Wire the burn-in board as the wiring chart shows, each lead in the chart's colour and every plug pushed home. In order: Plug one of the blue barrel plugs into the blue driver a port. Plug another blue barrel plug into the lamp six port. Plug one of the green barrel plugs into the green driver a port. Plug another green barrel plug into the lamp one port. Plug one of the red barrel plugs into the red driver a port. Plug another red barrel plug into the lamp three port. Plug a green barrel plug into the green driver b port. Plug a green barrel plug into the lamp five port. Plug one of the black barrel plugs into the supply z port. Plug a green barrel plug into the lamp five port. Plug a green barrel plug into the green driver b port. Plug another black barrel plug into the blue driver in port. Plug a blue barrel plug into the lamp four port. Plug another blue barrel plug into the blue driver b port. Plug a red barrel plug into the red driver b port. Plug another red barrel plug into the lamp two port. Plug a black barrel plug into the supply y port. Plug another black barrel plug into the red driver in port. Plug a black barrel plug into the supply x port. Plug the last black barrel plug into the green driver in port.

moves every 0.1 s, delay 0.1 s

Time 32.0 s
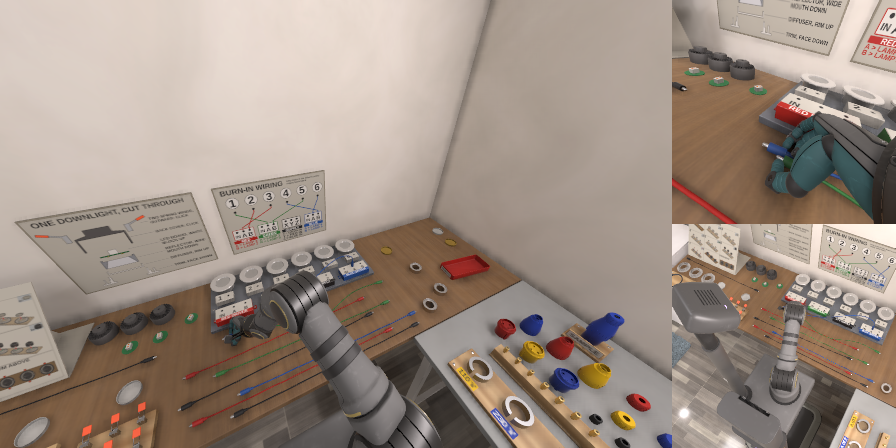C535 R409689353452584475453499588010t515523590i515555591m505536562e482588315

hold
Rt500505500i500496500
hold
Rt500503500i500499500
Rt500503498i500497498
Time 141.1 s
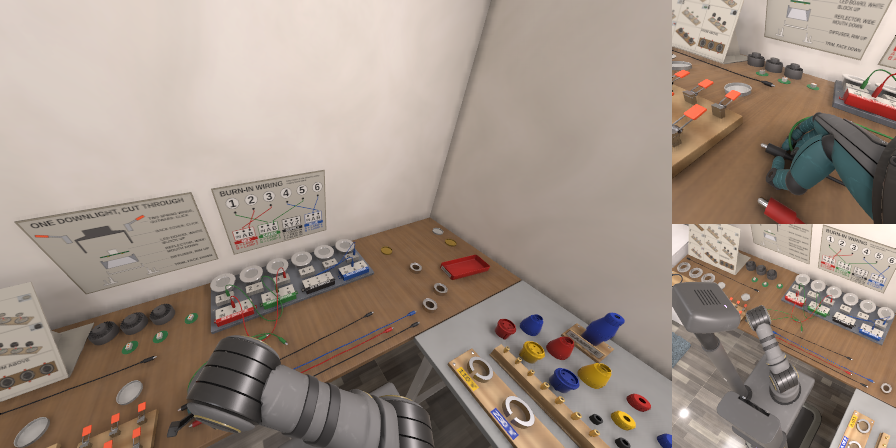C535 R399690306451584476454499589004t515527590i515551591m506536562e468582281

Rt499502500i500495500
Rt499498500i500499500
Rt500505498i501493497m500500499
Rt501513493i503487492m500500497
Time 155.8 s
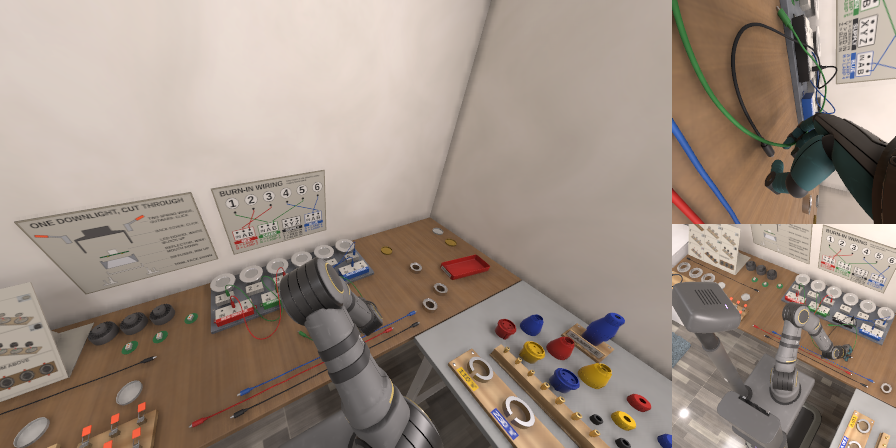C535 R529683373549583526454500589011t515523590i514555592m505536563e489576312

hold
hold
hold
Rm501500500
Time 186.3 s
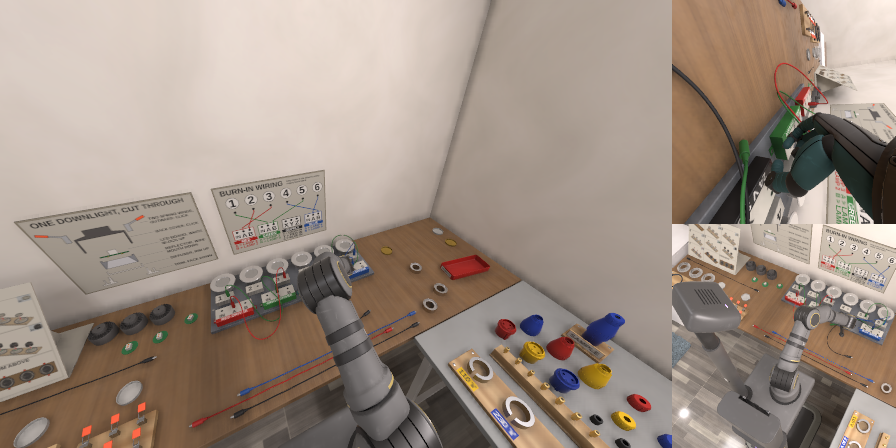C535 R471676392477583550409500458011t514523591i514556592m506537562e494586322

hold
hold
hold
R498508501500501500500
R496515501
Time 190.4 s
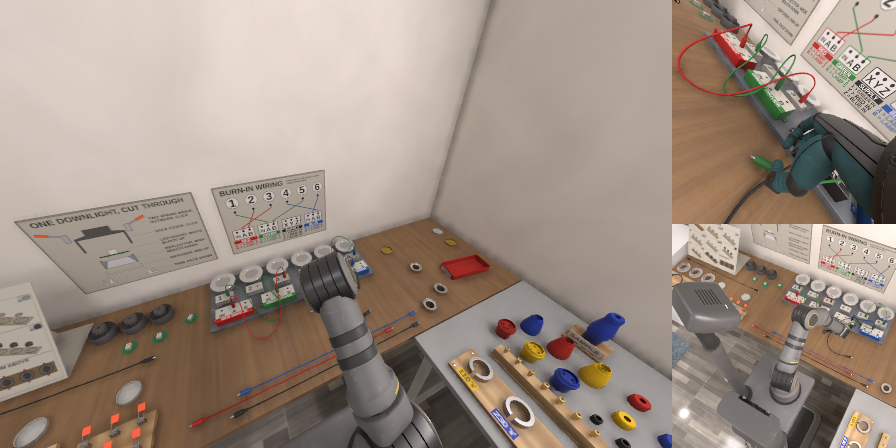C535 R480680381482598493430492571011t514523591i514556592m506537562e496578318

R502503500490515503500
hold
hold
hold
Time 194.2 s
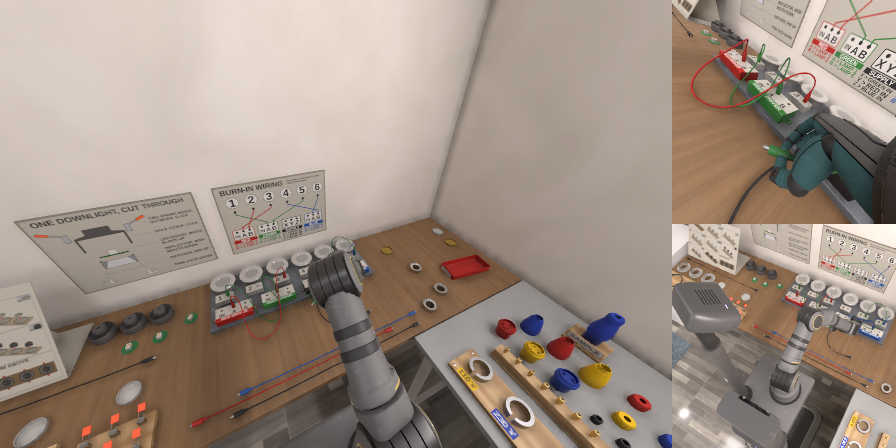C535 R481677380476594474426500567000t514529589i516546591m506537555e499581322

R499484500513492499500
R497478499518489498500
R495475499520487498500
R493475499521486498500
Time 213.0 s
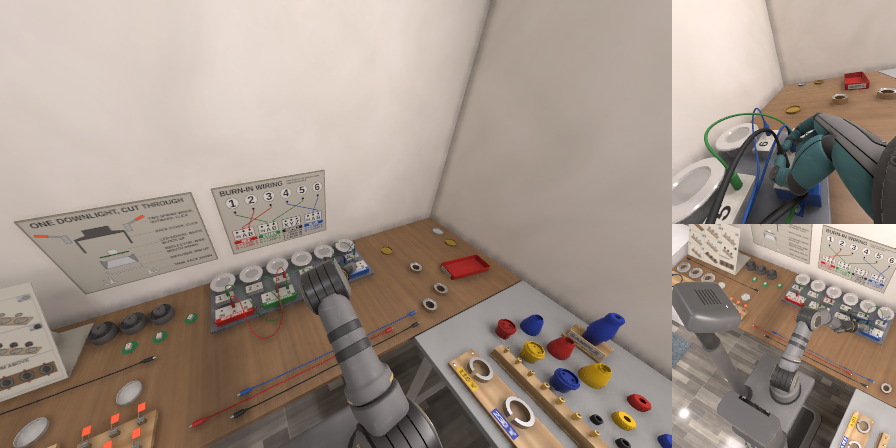C535 R508672424472554580594500533001t514530591i515549592m505538552e494590325

R500505500
R500505500
Rt501510495i501491495m500500501
Rt502512494i502489494
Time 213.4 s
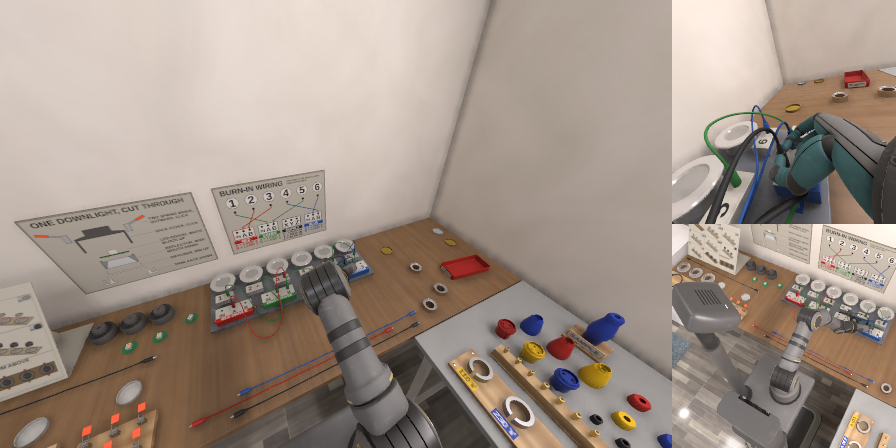C535 R508673424472553580594500533001t515530590i515549592m505538552e494591326

Rt502513493i503488493
Rt502515492i503486492
Rt502517490i503485490
Rt502518489i504483489
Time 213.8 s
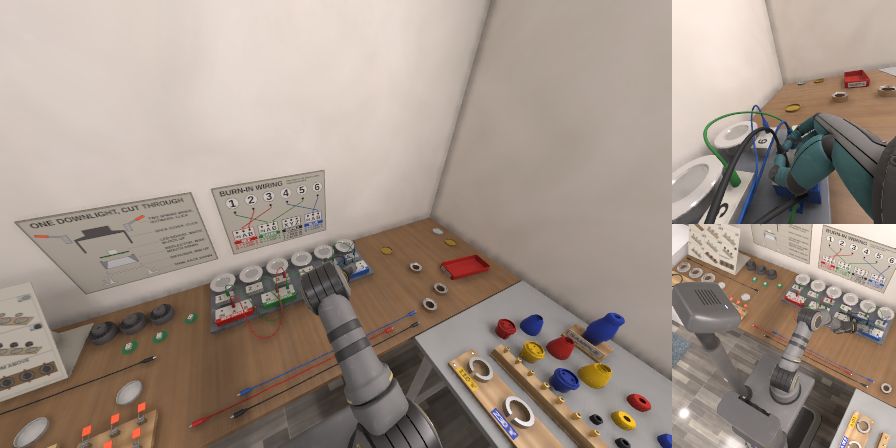C535 R508674424472553580594500533001t515530590i515549592m505538553e494592326

Rt503520487i504482487
R500502500502500499500t503521486i504481486
R500503500504500498500
R500505499
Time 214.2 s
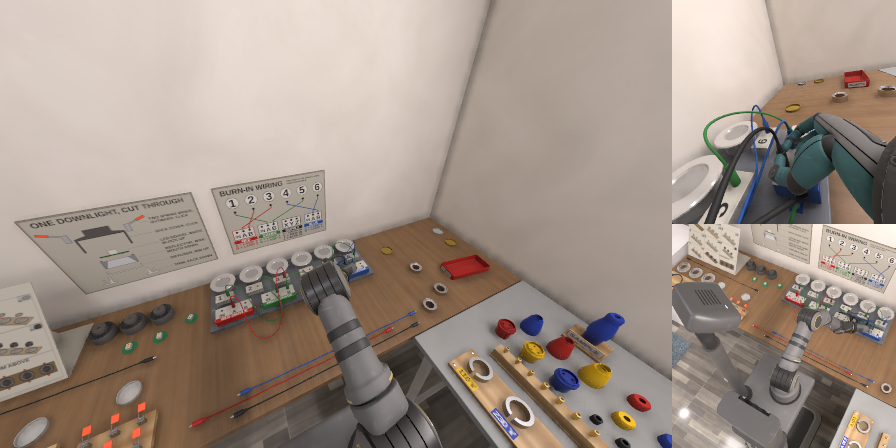C535 R508674424472553580594499533001t515530590i515549592m505538553e494592326

R500506500502500498500
R499508500
R498509500
R498510500
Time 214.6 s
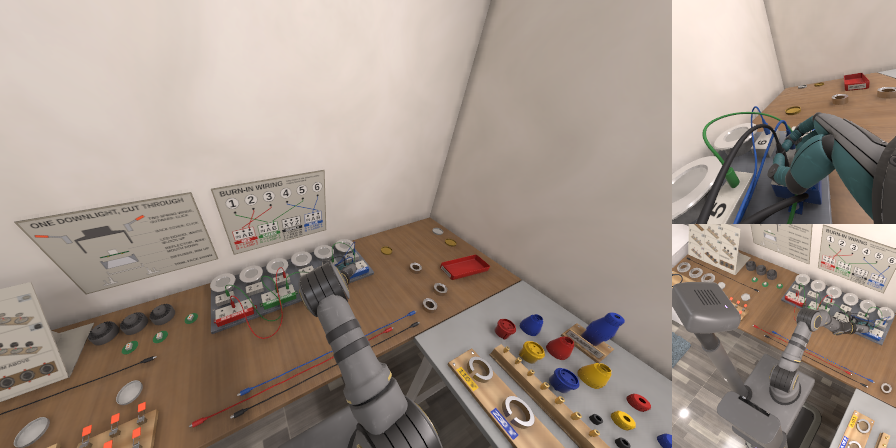C535 R508674424473551582594496533001t517530591i515549591m505538553e493593326

R498511500
R498512500
R498512500
hold
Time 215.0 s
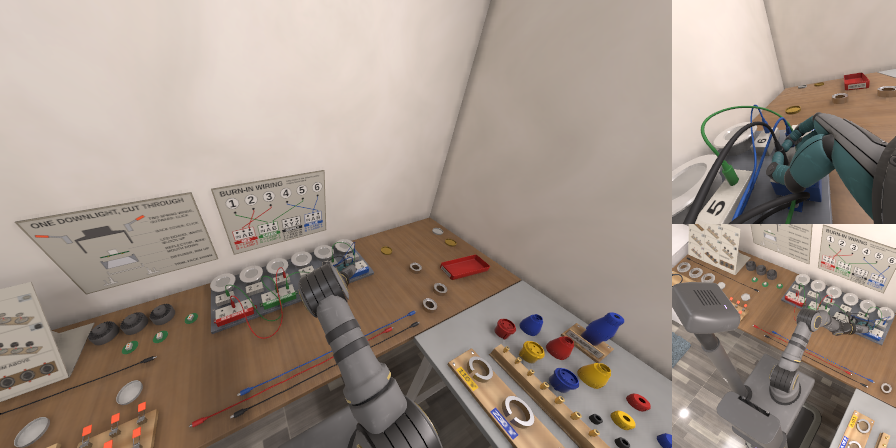C535 R508675424474551582594496533000t519531590i515550591m505538553e493595327

hold
R499506500
R500504500
R500503500
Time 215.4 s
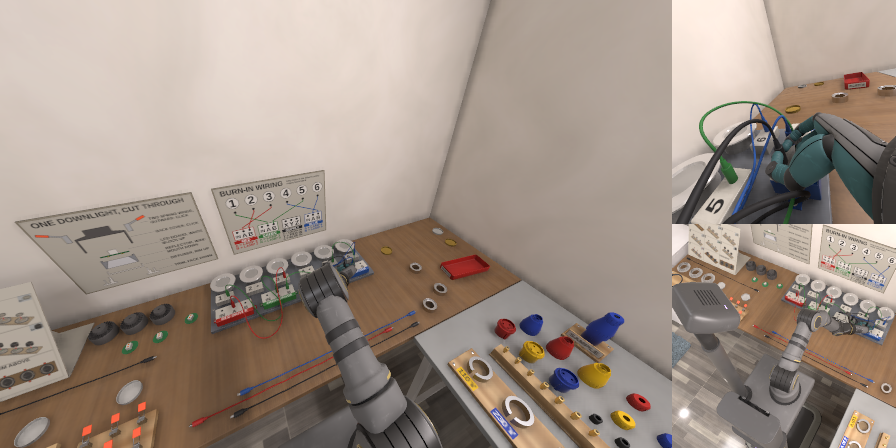C535 R508676424474551582594496533000t519531590i515550591m505538553e493595327

hold
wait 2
R499502500
R499501499
R499500499
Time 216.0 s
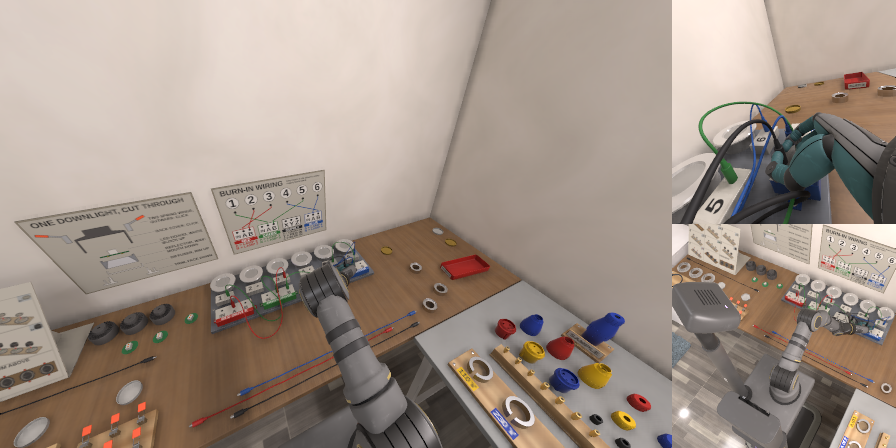C535 R508676424473551582594496533000t519531590i515549591m505538553e493595327

R499499499
R498501500
R498503500
R498506500
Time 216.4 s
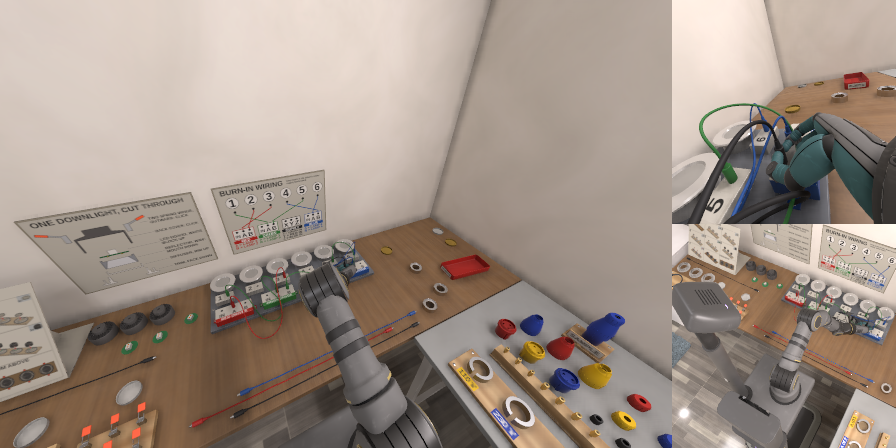C535 R510677420473551581594496534000t519531591i515550592m505538553e495596322

R498508500
R498511500
R498513500
R498513499
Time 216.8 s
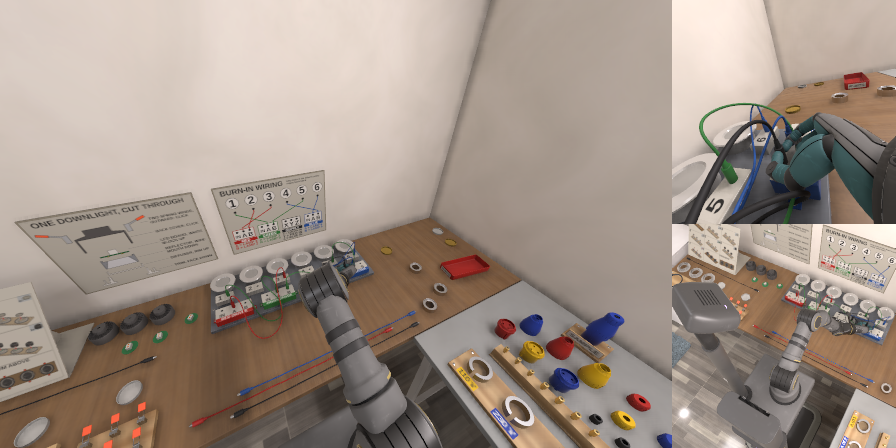C535 R508676424474551582594495533000t519531591i515550592m505538553e493595327

hold
R498506500
R499502500
hold
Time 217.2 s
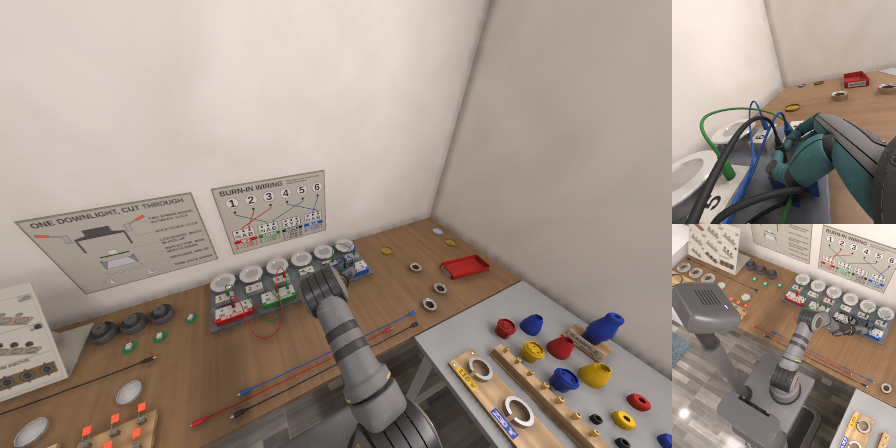C535 R510679420473551582594495534000t520532590i515550591m505538553e495598323

hold
hold
R499501500493500498500
R499500500487500496500
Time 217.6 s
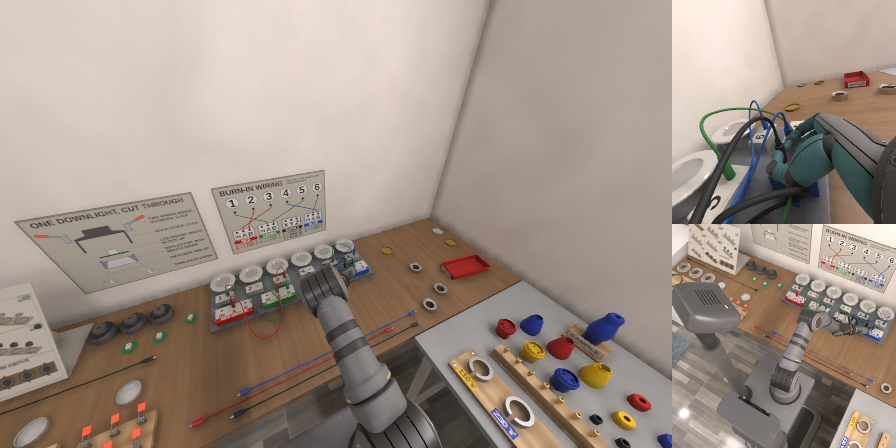C535 R510679420473551582594496534000t520532590i515550591m505538553e495597323

R499499500481500494500
R499500500480500494500
R499502500485499496500e497496497
R499504499491499498500
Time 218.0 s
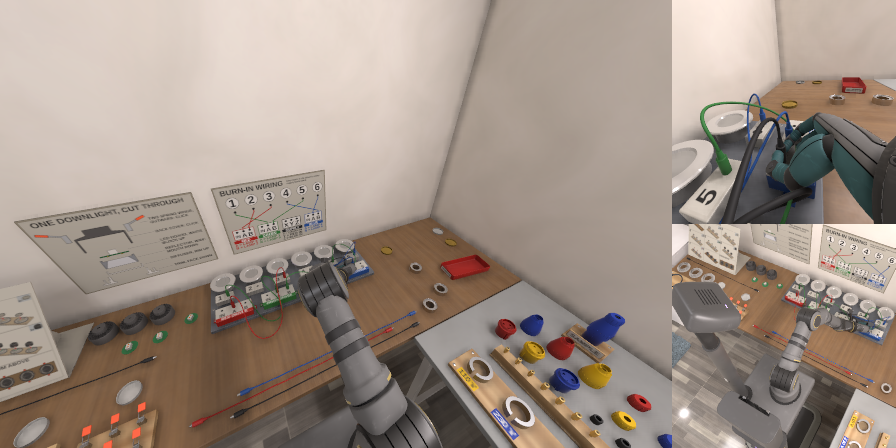C535 R508677423478567571594496533000t520532590i515550592m505538553e493593326

R499506499
R499507499
R499508499
R499507499
R499505499
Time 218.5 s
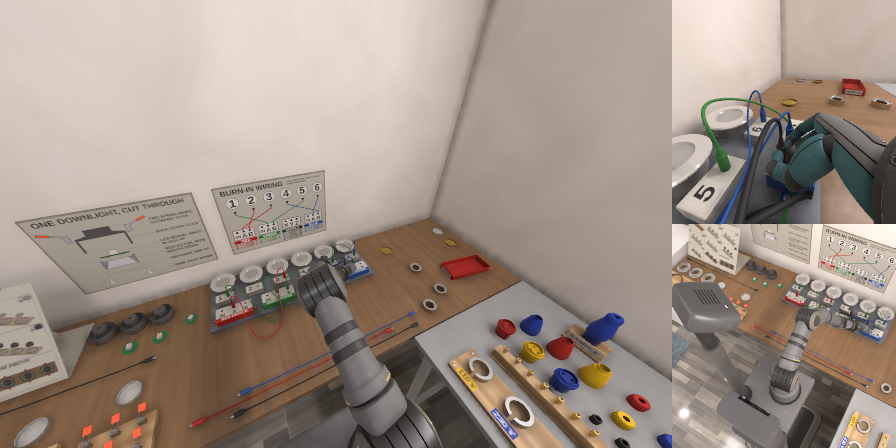C535 R508678424478570568594496534000t520532590i515550591m505538553e492593326

R499502499
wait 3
R499501499t500519487i505480486
R500501500t498513491i503485490m500499502
R500500500t496501498i501497497m500500505
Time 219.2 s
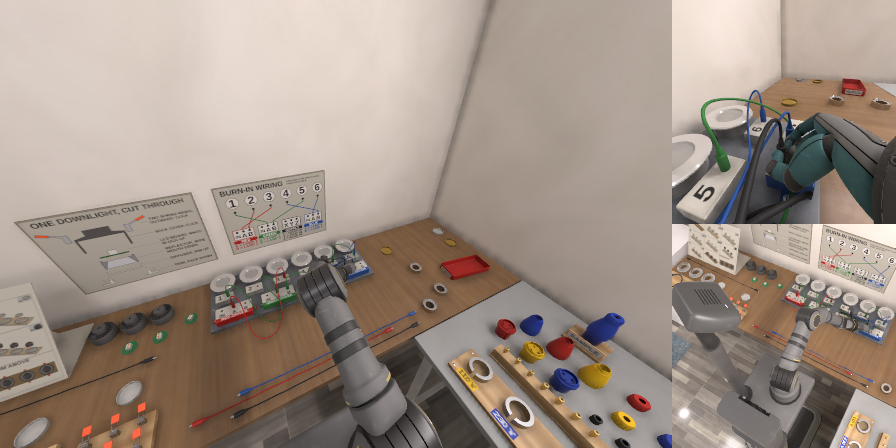C535 R510679419478570567594496535000t520532590i515550592m505538553e494594321

R500499500t494492502i499505500m500498507
R502494497t494491502i499507500m500499507
R504488493t495491502i499507501m500500505
R505480487t498496499i499503500
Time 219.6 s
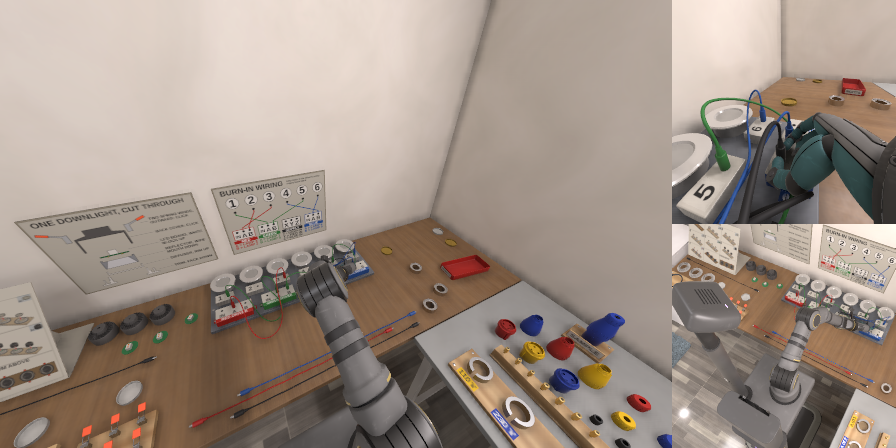C535 R508677423478571567594497534008t515525591i515555591m505536560e492592325

R506475482t500499499
R507470480i500499500
R508470480
R506478485
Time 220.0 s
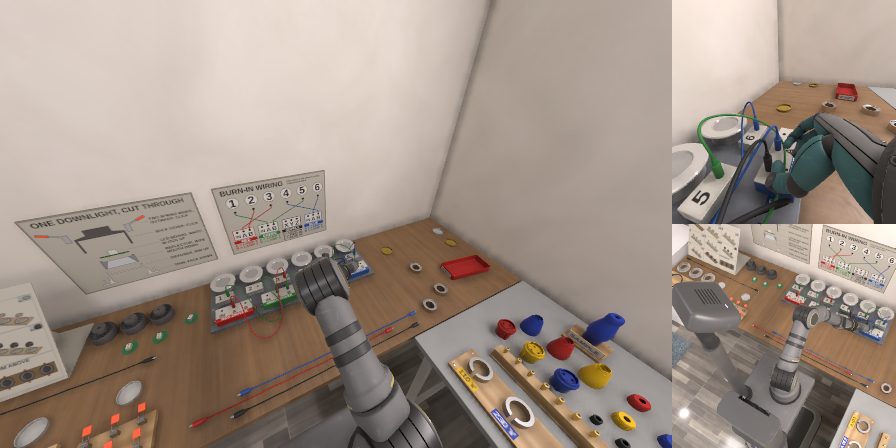C535 R510669418478570567594497535011t514522591i514556591m505537562e493585321

hold
R502495497
hold
hold
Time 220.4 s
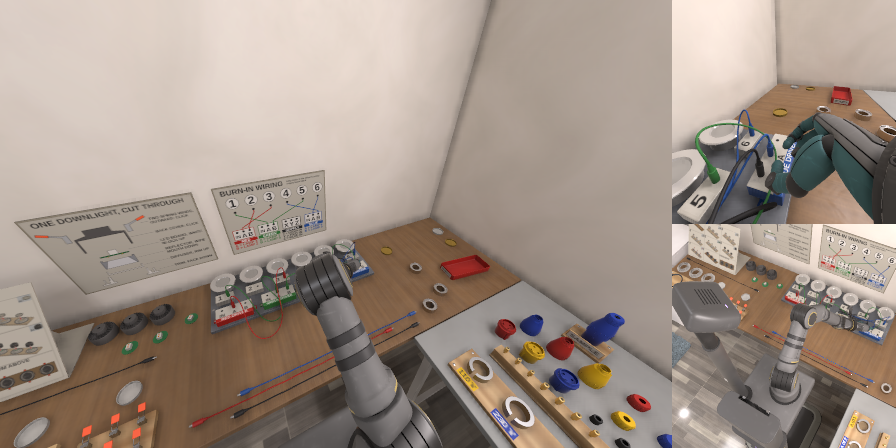C535 R511665415478570567594497535011t514522591i514556592m505537562e494579318

hold
R498492492
R494485482500499500500
R486479469500494499500
R478479459499488498500
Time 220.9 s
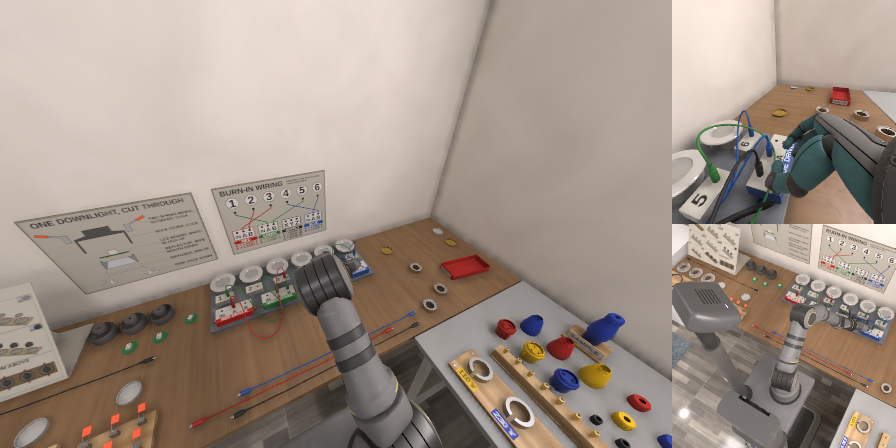C535 R512665409477570567594497535011t514522591i514556592m505537562e496579312

R470482453498481498500
R465485451498477497500
R461489452498475497500
R457491454498474497500
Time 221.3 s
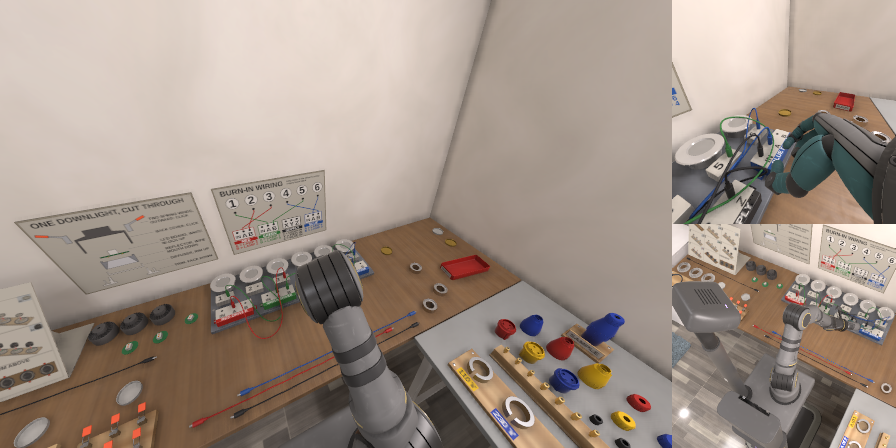C535 R502657399469572562587495549011t514523591i514556592m505537562e497567306

R454494458497473497500
R452495461497473497500
R450497463497472497500
R449499464498473497500
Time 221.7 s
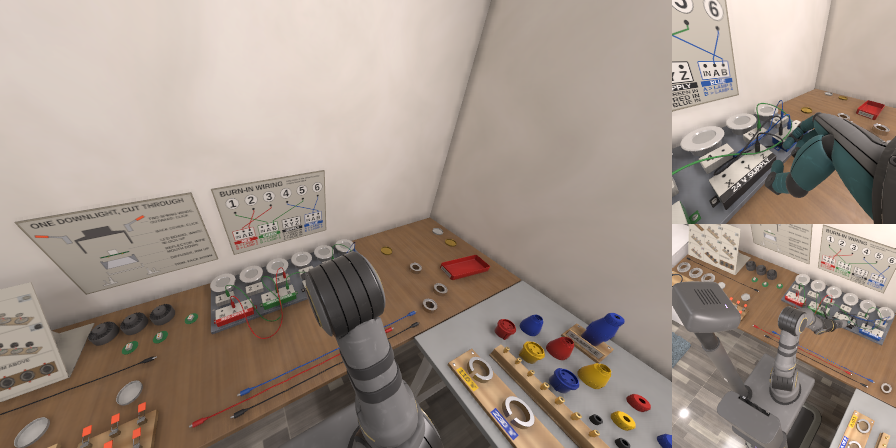C535 R488655385456575550570494571011t514523591i514556592m505537562e502560298

R448501463498473497500
R448502460498473497500
R449503457498473497500
R450505454498473497500
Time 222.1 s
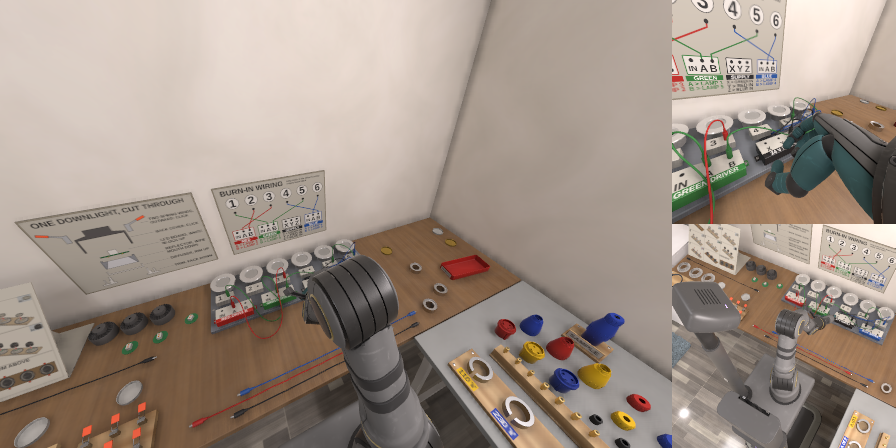C535 R472655373447577534546493588011t514523591i514556592m505537562e504558293

R451507452497473497500
R452509450497473497500
R453511448497473497500
R455513446498473497500
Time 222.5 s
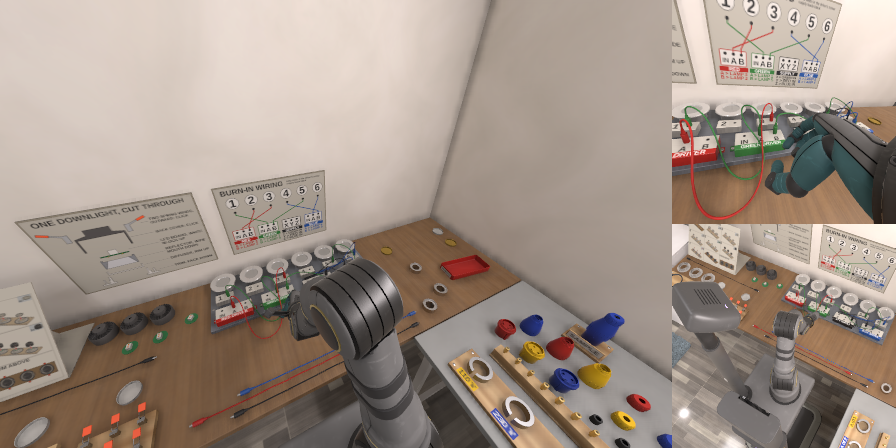C535 R456657358442580516519494598011t514523591i514556592m505537562e504557291

R456516446498473497500
R458519446498473497500
R461524446497473497500
R466528447497473497500
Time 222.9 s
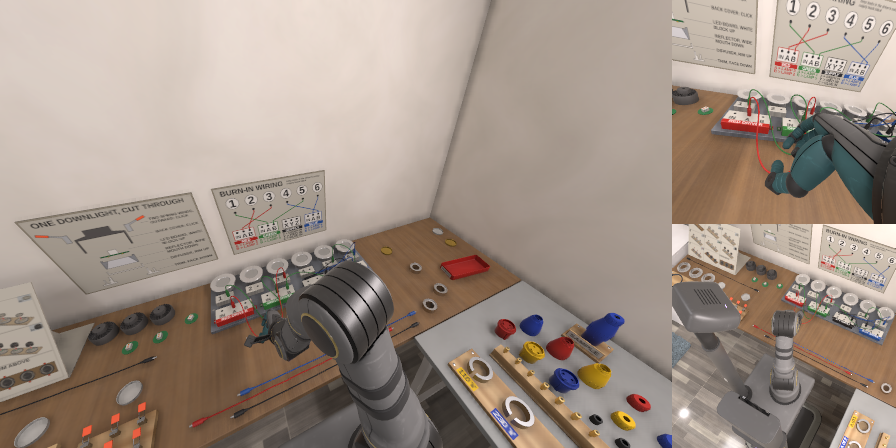C535 R442662341443582498490496599011t514523591i514556592m505537562e501558291

R474534448498476497500
R484538451498480498500
R496539458499487498500e471521509
R506535468499493499500e474520507
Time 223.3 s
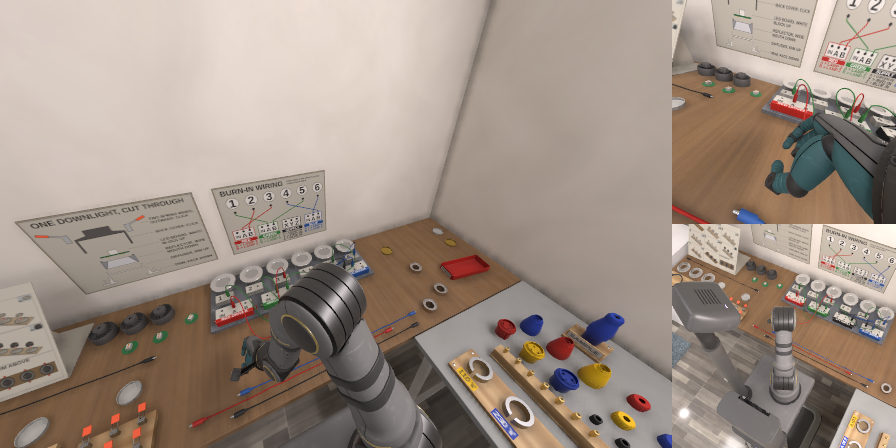C535 R433672324449584482465499593011t514523591i514556592m505537562e494562294

R511528478
R512521486
R509514493
hold
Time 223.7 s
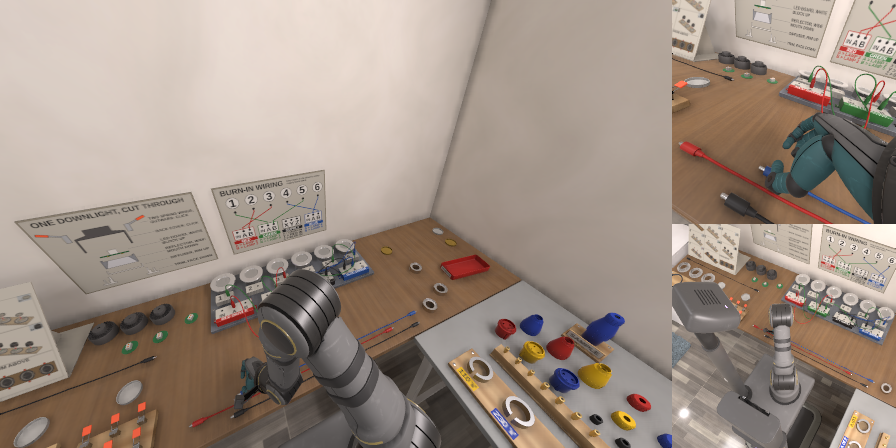C535 R435682315451584478459500591011t514522591i514556592m505537562e487567296

hold
hold
hold
R500506502
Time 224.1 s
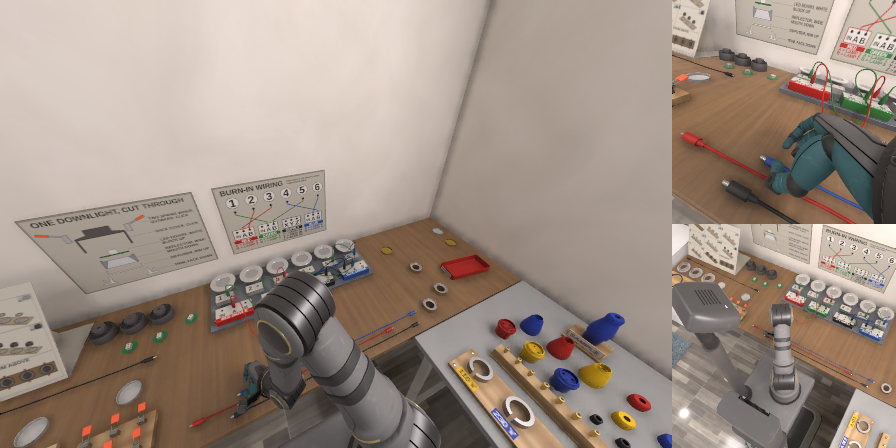C535 R436684314451584478459500591011t514523591i514556592m505537562e485569297

R500513504499500501500
R500516504
R500515503
R500511502
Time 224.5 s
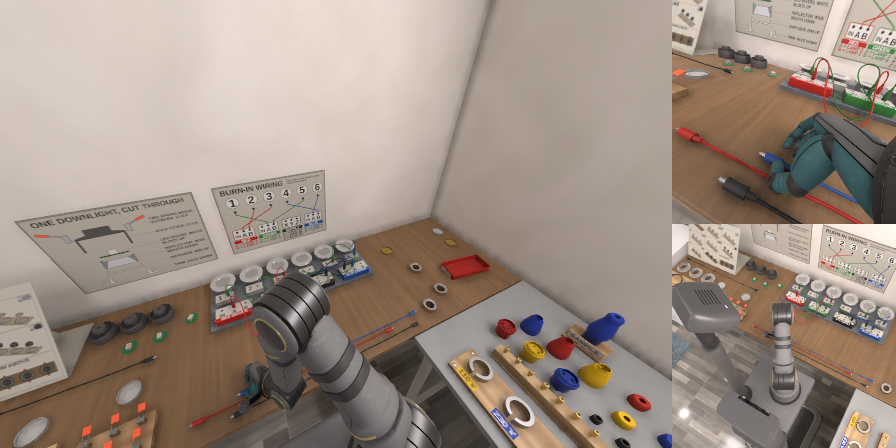C535 R436687315450584477459500591011t514523591i514556592m505537562e484572299

R500509501
R501506500
hold
Rt500501500
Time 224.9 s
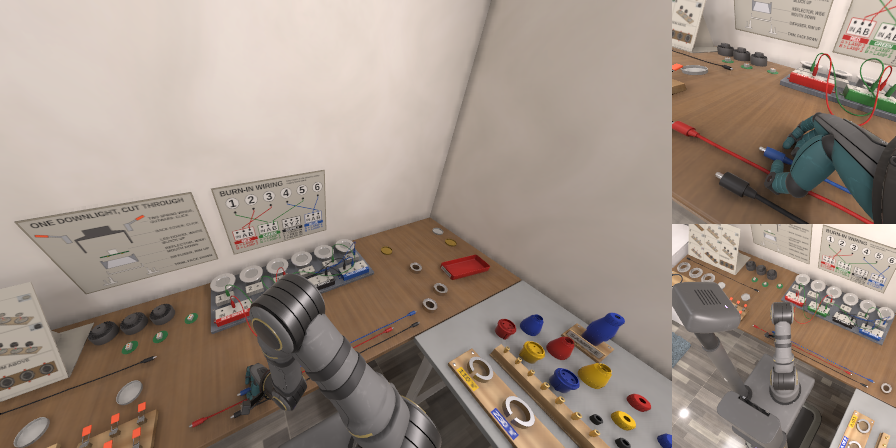C535 R436690315450584477459500591011t515522590i514556591m505537562e482574301

hold
hold
Rt500505500i501495500
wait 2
Ri500495500
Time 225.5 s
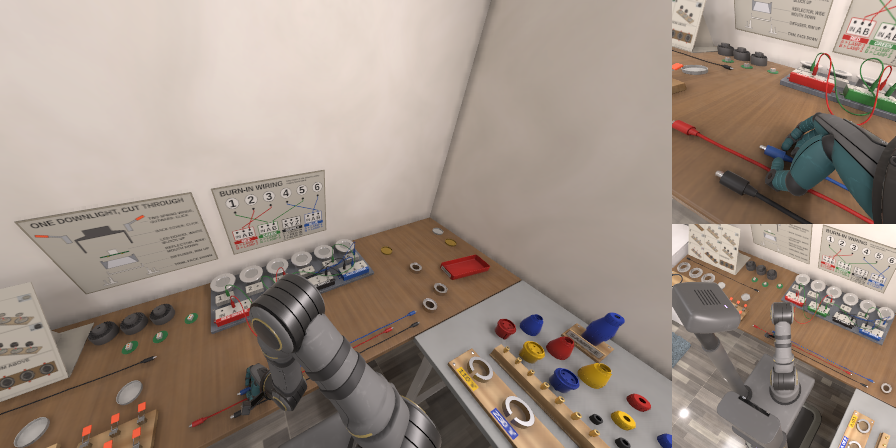C535 R436690315450584477459500591006t515525590i515552591m505537562e481575301

hold
Rt499502500i500496500
R500501501t499498500i500499500
Rt500505497i501494497m500500499
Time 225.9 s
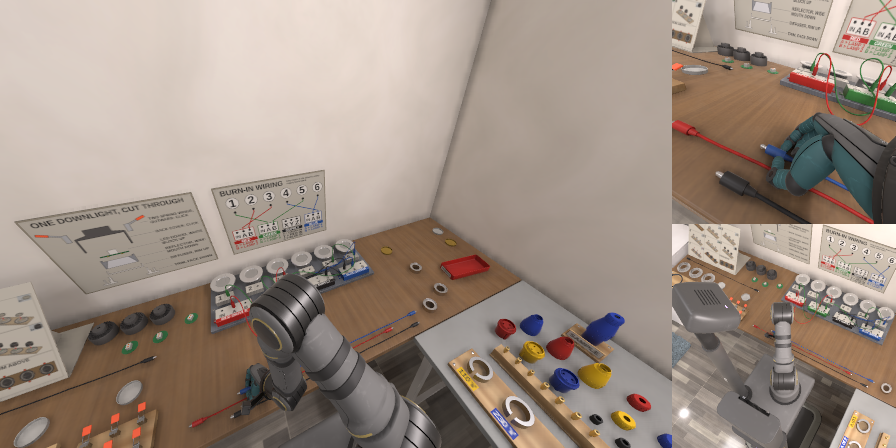C535 R436690315450584477459500591003t516527591i515548591m505537562e481575301

Rt501513494i503488493m500500497
Rt501518490i503484489
R500498501i503485490m500500497
R500494501t501518491m500500497
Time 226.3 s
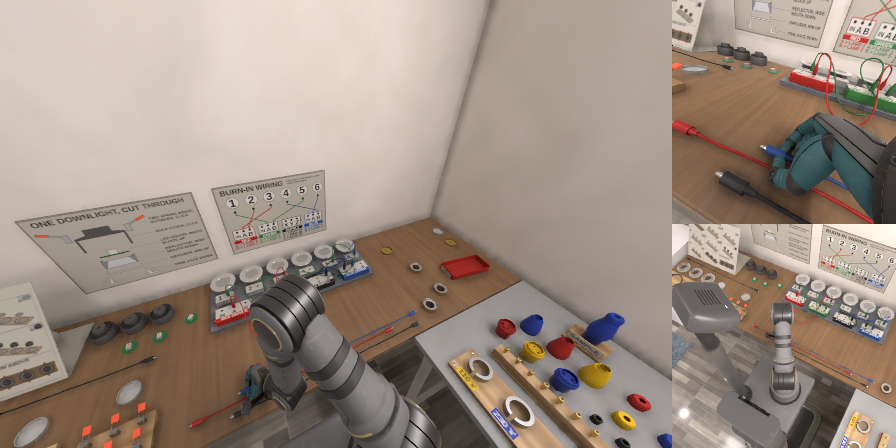C535 R436690315450584477459500591001t516528590i516546591m506537559e481575301

R500488501i503484490
R501481500t501514493i502487492m500500497
R501476500t501509496i501490495
R501471500t501508496i501492495m500500498
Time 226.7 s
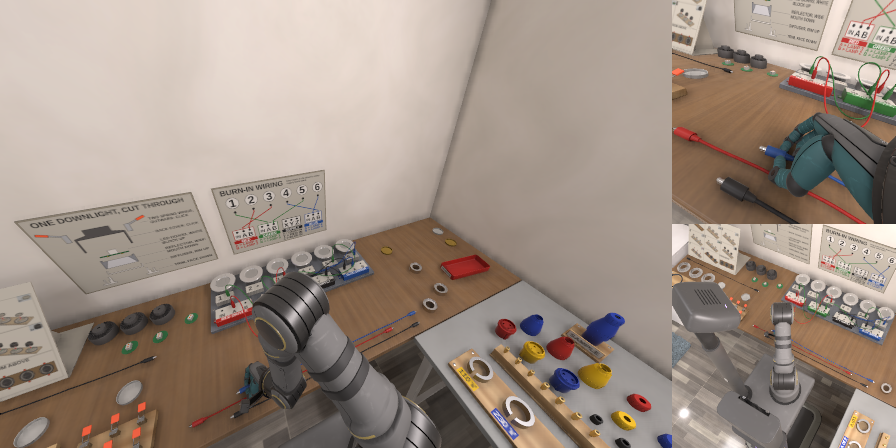C535 R436686315450584477459500591001t514528590i516547592m506537556e483572300

R500474500m500500498
R501482500
hold
R501496501i502492496m500501499
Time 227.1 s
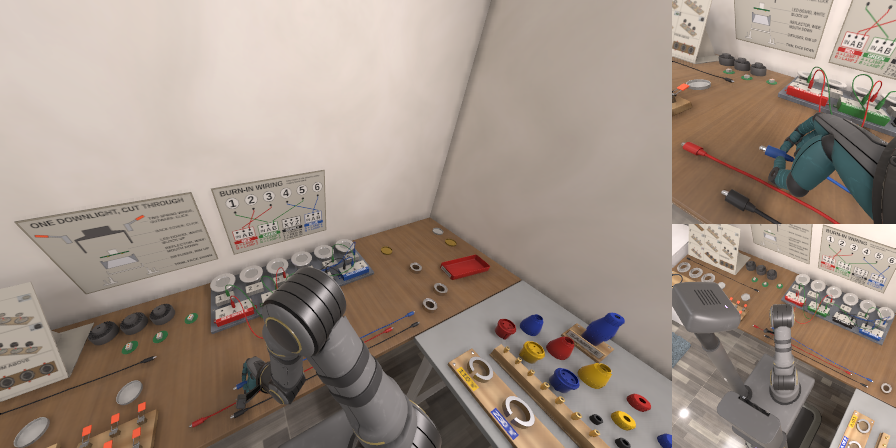C535 R436679315450584477459500591001t514528590i516546591m506537554e489566296

hold
R500499501
hold
hold
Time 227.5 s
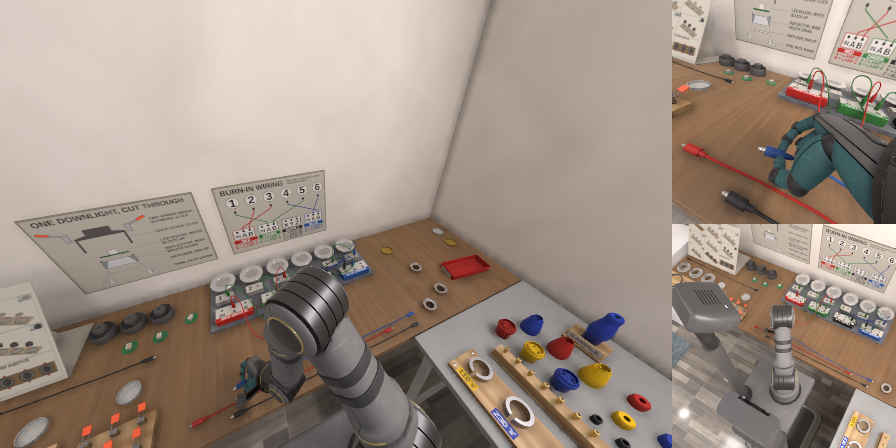C535 R436678315450584477459500591001t514528590i518547592m506538553e490565295

R497490506504498498500
R495480512508495496500
R498469521514492493500
R505464528517491492500
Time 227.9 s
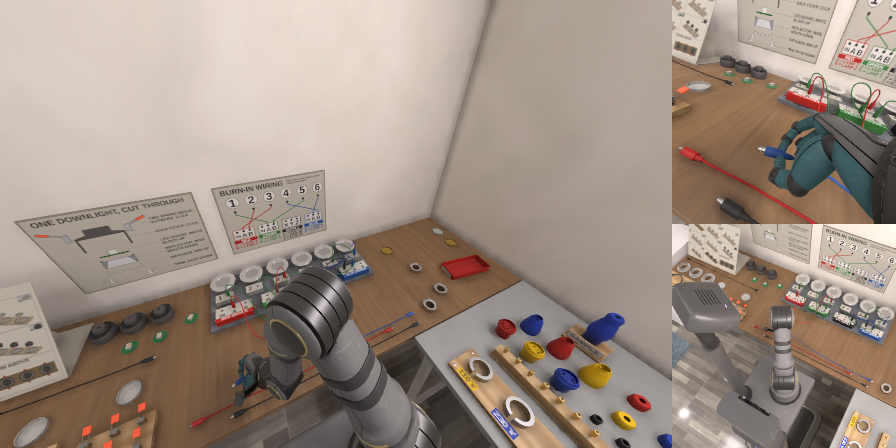C535 R435675317453586480456497590002t514528590i518547592m506538553e491564294

R513464535520490490500
R517467541521489490500
R519472544522489490500
R520476547522489490500t501510495i499490494
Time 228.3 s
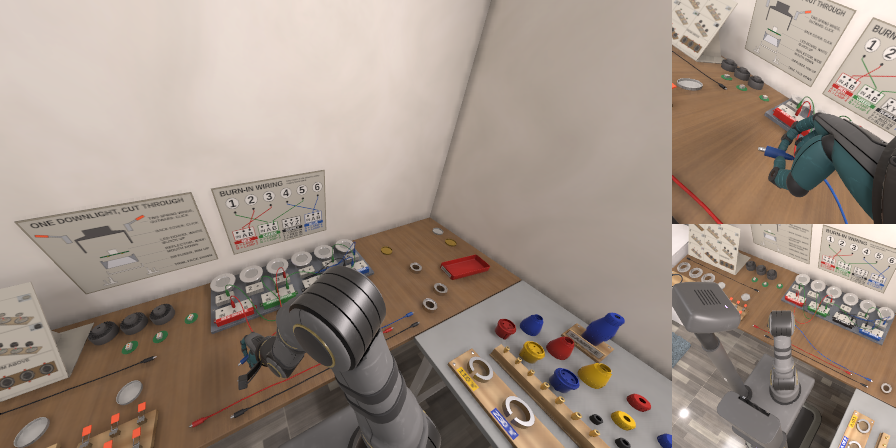C535 R438665328463593494446484582001t514528590i518547592m506538553e500558289

R521479548522489490500t502512494i500488493
R522481548521489489500t502514493i499487492
R522483548521489489500t503516491i499486491
R522485548521489489500t503517490i502484489
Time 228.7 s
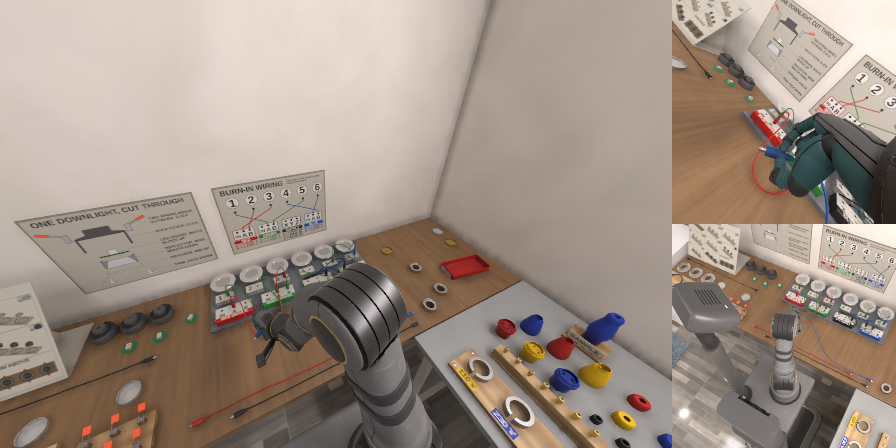C535 R445658343473596512434473570001t513528590i517546592m506538553e505556288

R522486548522488490500t503518489i503484488
R522487548522488490500
R521488549522489490500
R520489549522489490500
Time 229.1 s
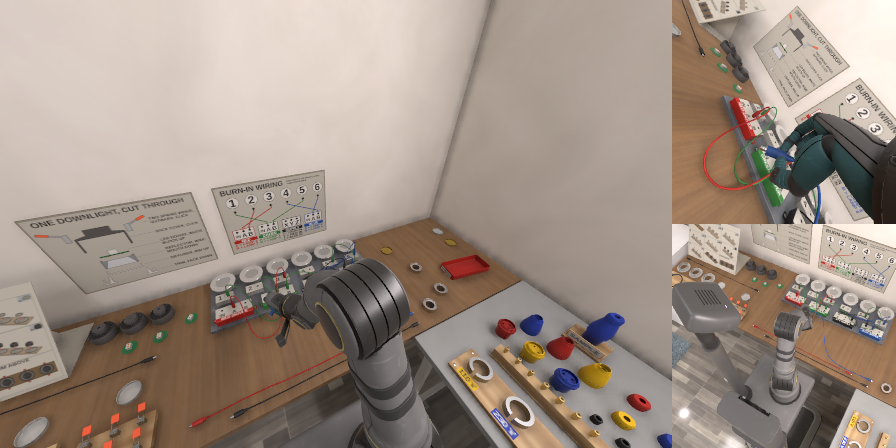C535 R452654358481593532423466553001t513528590i516546592m506538553e506556291

R519491550522489490500
R518492550522489490500
R518493551521489489500
R517493552521489489500e489514522
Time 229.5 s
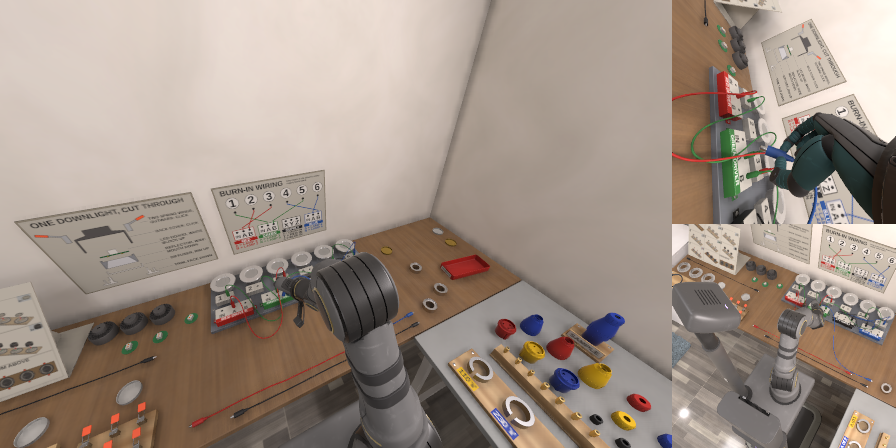C535 R458651374486585551413465535001t513529590i516546592m506538553e505558296

R517493552522489490500e488516524
R516494552522489490500
R515496552522489490500
R515497553522489490500
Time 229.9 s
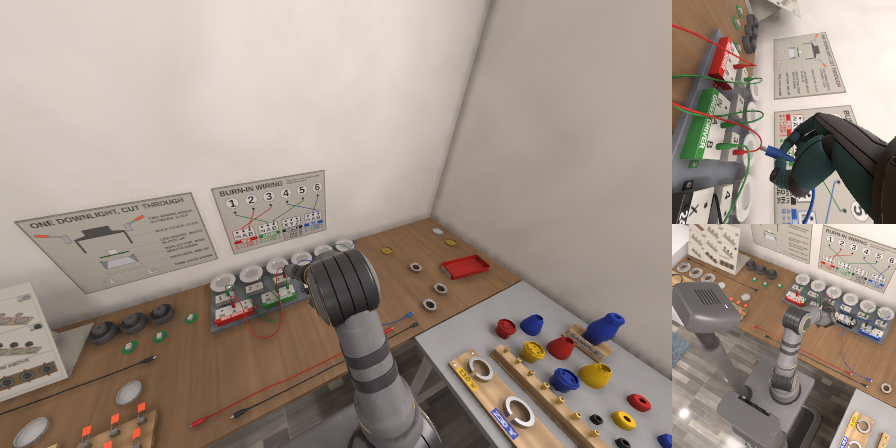C535 R463649391488573568406469517001t513529590i516546592m506538553e502563303

R514499553522488490500
R514501554521489490500
R513506556518491492500
R511514557513493494500
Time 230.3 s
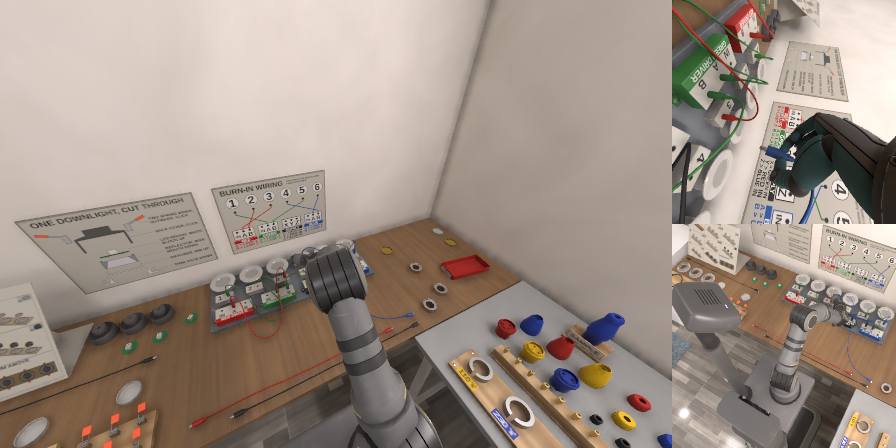C535 R467648408486557581402478498001t513529590i516546592m506538553e499571313

R508529549508496496500
R506544538
R503549523
R501547512
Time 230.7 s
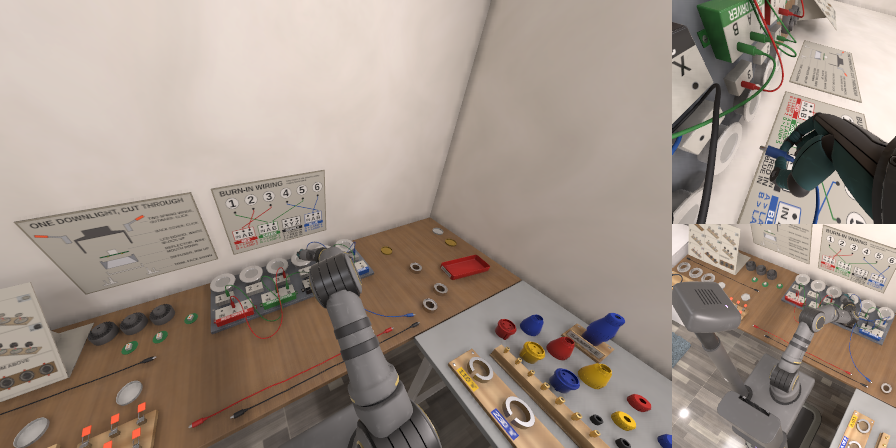C535 R471658419484550585402483491001t513529590i516546592m506538553e501586321

R501538505
R500529501t502516490i503485489
R501518500t501512494i502488493m500500499
Rt501508496i502492495
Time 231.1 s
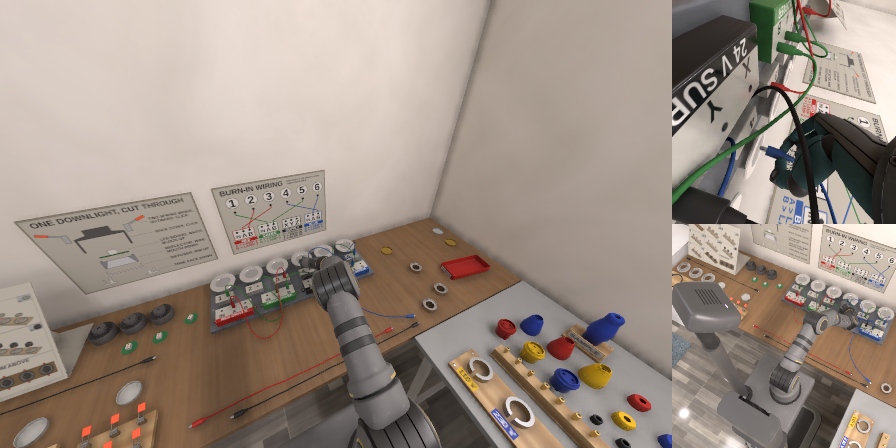C535 R470669425484550585402483492001t513529590i516546592m506538553e499595330

Ri501492495
Ri500493496
hold
hold
